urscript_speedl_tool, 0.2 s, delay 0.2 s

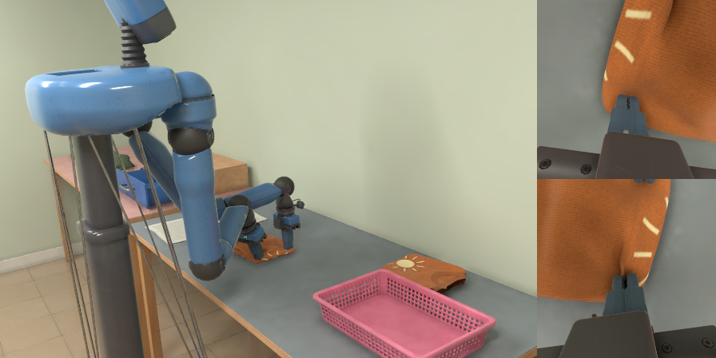R -80 735 1752, 22 93 31, 82 0 -58, 4. L 28 737 1831, 2 100 1, -63 0 78, 1. Base. Camera 759, -2 25 97, 100 6 0

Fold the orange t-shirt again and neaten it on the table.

speedl(in_tool([0.000, 0.000, 0.000, 0.00, 0.00, 0.00]), a=5) # right
rq_move(239) # right
speedl(in_tool([-0.002, 0.000, -0.032, 0.02, -0.01, 0.00]), a=5) # left
rq_move(180) # left
set_base([0.000, 0.000, 0.00])
